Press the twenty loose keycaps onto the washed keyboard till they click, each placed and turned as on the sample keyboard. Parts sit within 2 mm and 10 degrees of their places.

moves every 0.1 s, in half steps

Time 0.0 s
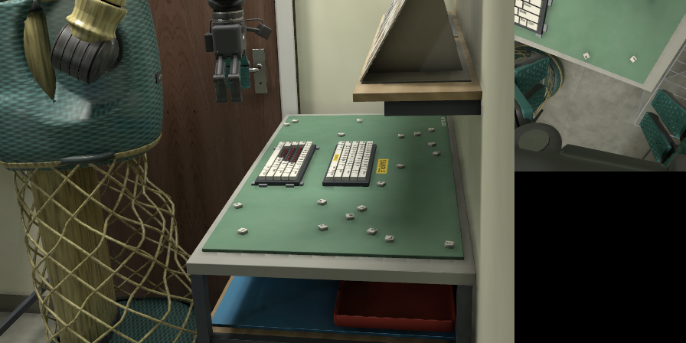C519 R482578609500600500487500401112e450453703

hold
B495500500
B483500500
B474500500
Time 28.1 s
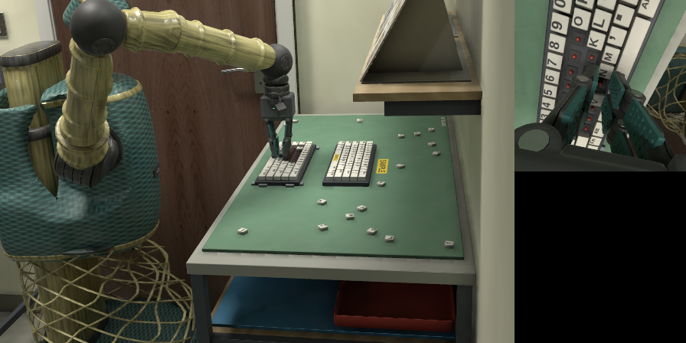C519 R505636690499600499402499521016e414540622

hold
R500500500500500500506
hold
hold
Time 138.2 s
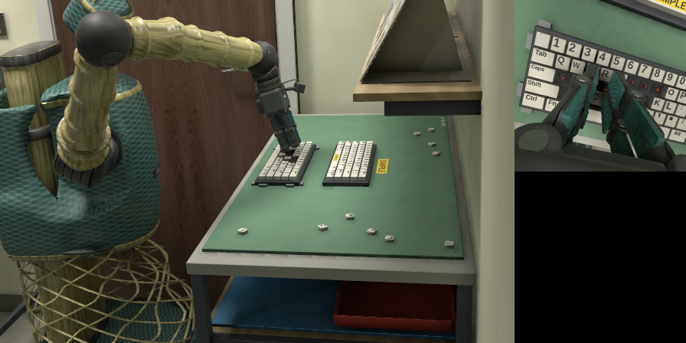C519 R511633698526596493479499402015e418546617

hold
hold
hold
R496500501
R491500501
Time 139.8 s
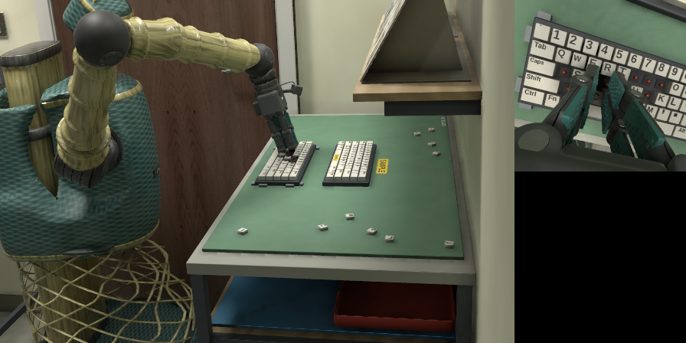C519 R509634698526596493479499402015e417545617

hold
R500500500500500500504
R500500500
R500496500
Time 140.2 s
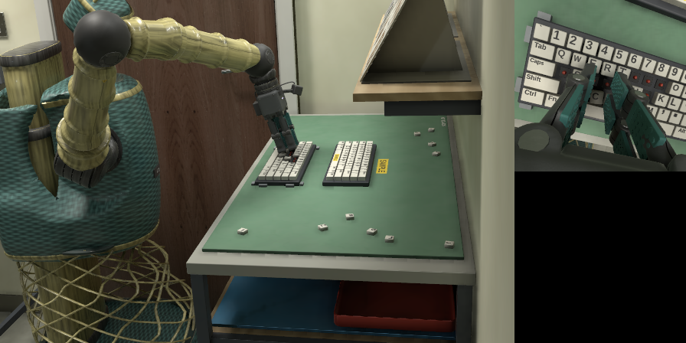C519 R510634698526596493479499402021e417545617

R501488502502500503500
R506488501504500512500
R512498496504500524500
R515506497505500528504e541520503
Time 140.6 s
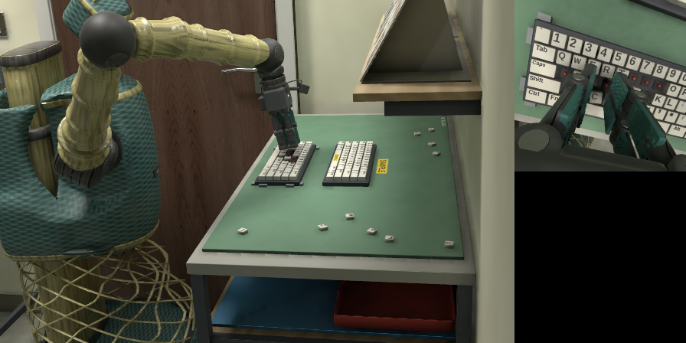C519 R511632698517598495479499402022e420546617

R512508499505500521500
R506506501504500512500
hold
hold
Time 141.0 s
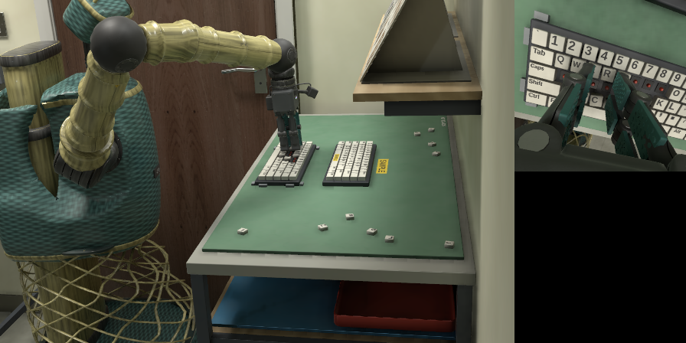C519 R512634698506600498479499402026e425549617

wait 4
R500500500
R501500497
hold
hold
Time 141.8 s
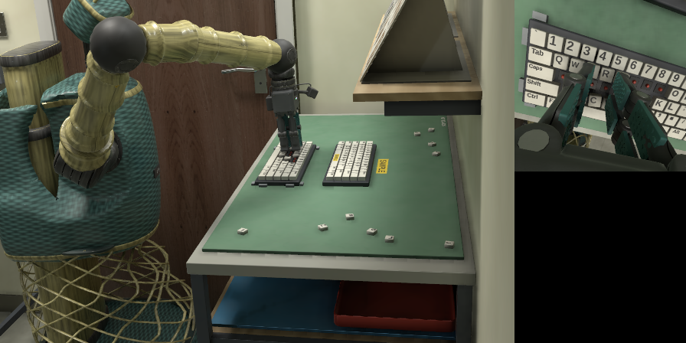C519 R512634698506600498479499402026e424549617

hold
R498500501500500500474
hold
hold
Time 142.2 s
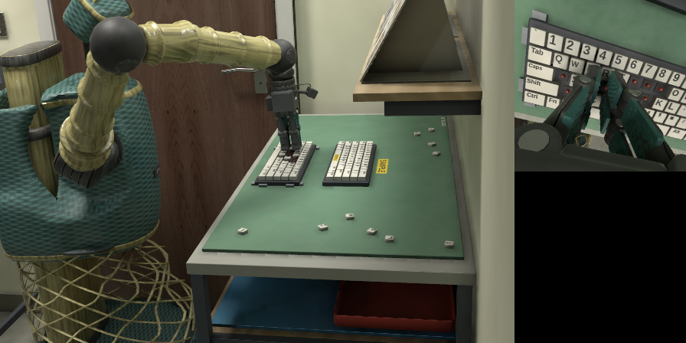C519 R512634698506600498479500402012e424549617

R501500502
hold
R501504502
R500508500
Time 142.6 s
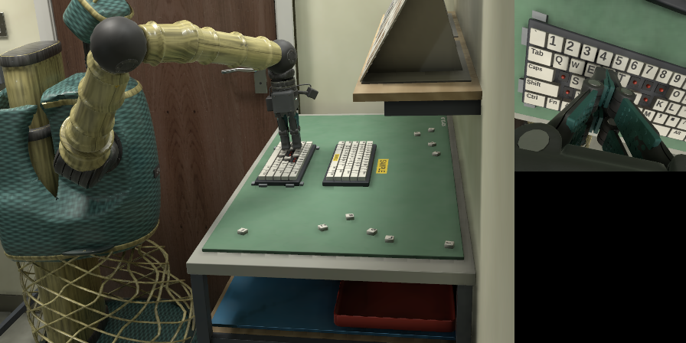C519 R512634698506600498479500402000e425549617

R500508500
R500506500498502501500
R499504498498516501500
R498502497500528500500
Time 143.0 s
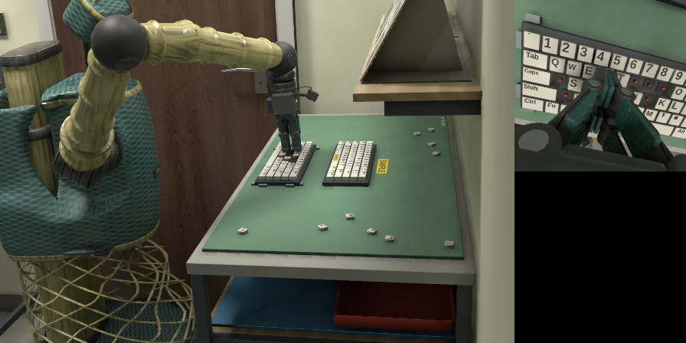C519 R512635697506600497474499403000e425548618

R498502497500522500500
hold
R500498500500502500500e502502496
R500494500500500500520e499502496
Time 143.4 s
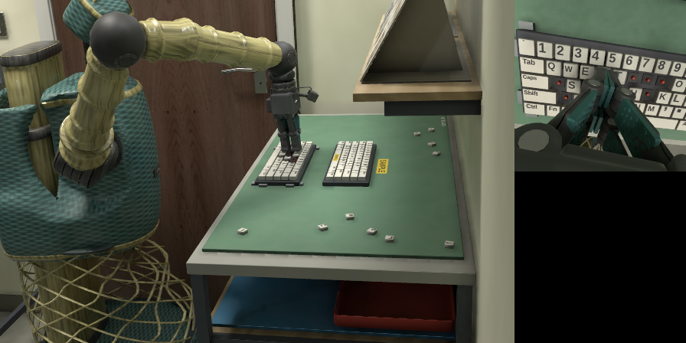C519 R512635697505600497465499406000e424547619

R500492500e497500499
R499490503e497498499
hold
hold
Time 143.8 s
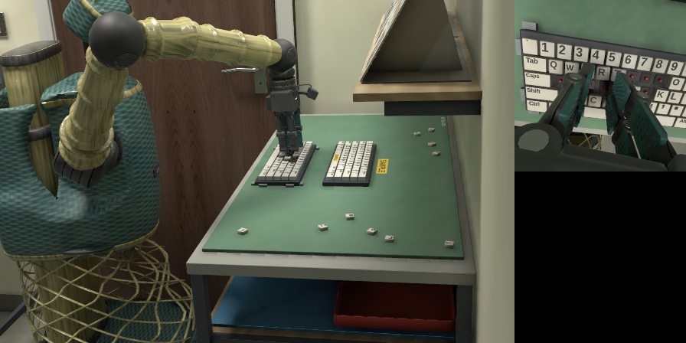C519 R512634697505600497465499406026e424547619

hold
hold
R500498500500500500474
hold
hold
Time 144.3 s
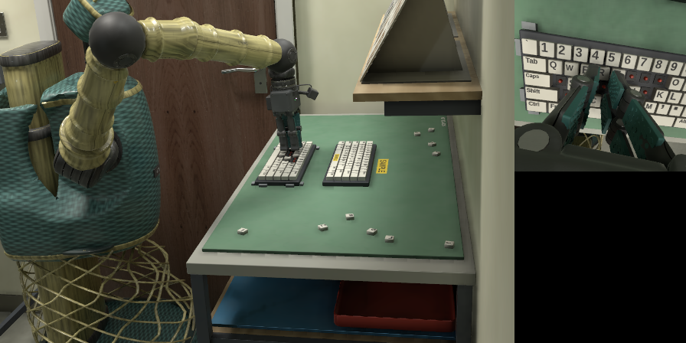C519 R512634697505600497465499406003e424547619

hold
R499502503
R498508501
R500514500
